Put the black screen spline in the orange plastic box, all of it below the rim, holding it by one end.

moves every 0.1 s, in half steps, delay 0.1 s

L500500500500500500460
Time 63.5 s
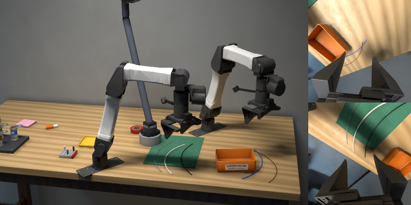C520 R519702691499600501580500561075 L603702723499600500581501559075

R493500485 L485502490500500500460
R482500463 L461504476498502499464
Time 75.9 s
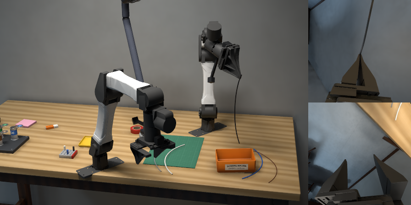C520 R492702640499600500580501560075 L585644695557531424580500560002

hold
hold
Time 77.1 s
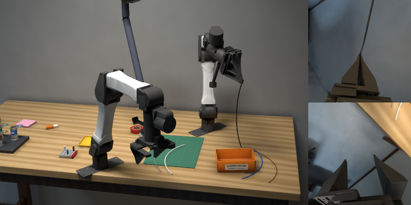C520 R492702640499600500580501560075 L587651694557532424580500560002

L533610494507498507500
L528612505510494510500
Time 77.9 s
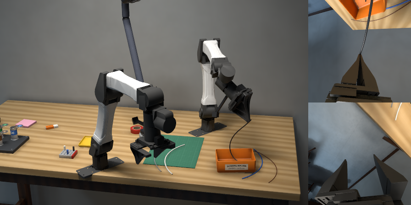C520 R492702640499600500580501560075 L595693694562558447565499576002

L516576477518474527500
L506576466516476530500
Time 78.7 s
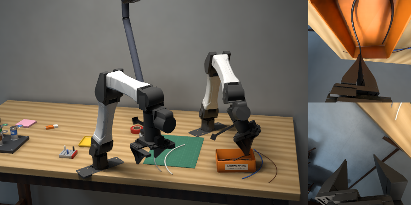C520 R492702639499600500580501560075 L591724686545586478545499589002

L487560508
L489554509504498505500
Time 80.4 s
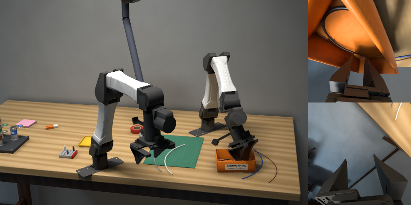C520 R492702639499600500580501560075 L588733686536582455580498560032

L498482492466516479500
L500478493464514478500
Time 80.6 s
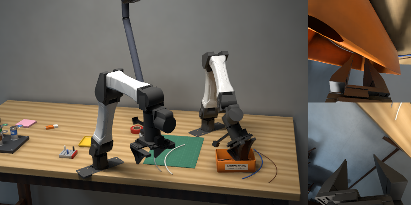C520 R492702639499600500580501560075 L588733686538575445584498555032

L501472496466514479500
L500452500469514481500
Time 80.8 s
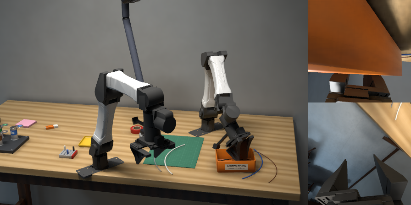C520 R492702639499600500580501560075 L588731685539565435586499551032

L499430504474512485540
L491412513484508492540
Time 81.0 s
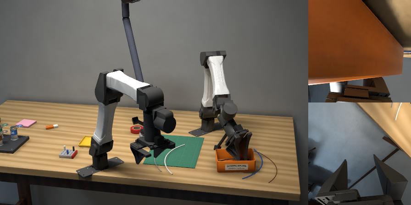C520 R492702639499600500580501560075 L588728685540556427588499547032

L482406526492504497540
L475414536498502499540
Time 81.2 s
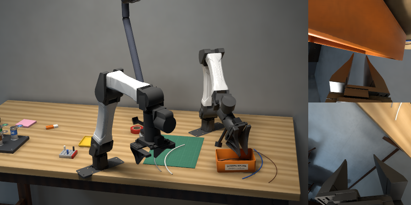C520 R492702639499600500580501560075 L588720685540549423589499546032

L479424531498502499540
L488446518498500499540
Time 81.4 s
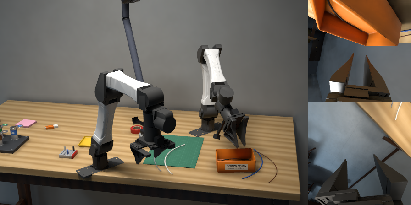C520 R492702639499600500580501560075 L586712689539550423589499545034

L495468507497498501519
hold
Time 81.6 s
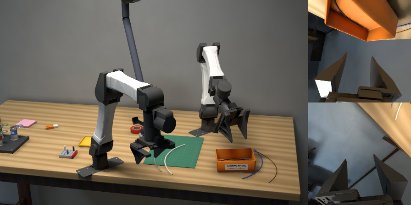C520 R492702639499600500580501560075 L584708692539550423590498544074

hold
hold
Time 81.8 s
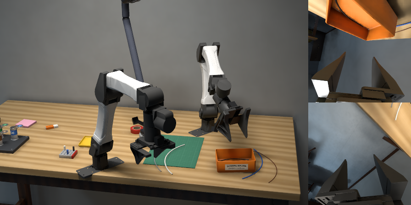C520 R492702639499600500580501560075 L584707692539550423590498544075

hold
hold
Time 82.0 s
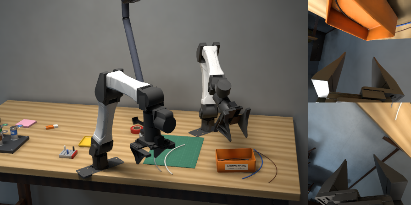C520 R492702639499600500580501560075 L584707692539550423590498544075

hold
hold
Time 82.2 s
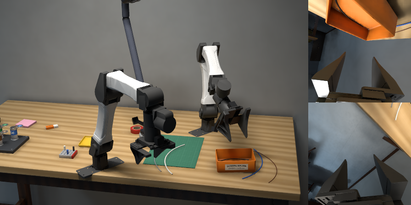C520 R492702639499600500580501560075 L584707692539550423590498544075

hold
hold
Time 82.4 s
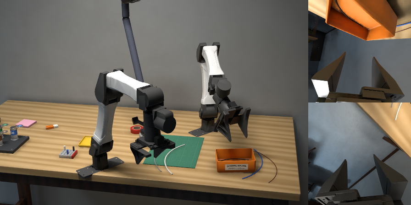C520 R492702639499600500580501560075 L584707692539550423590498544075

done
